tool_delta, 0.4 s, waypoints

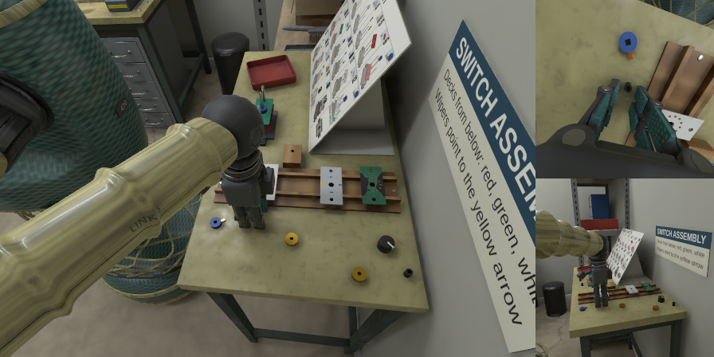R -72 502 290, 0 100 0, 12 0 99, 27. Camera 521, -7 80 60, 100 8 0

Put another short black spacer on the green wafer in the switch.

R500500500500500501481
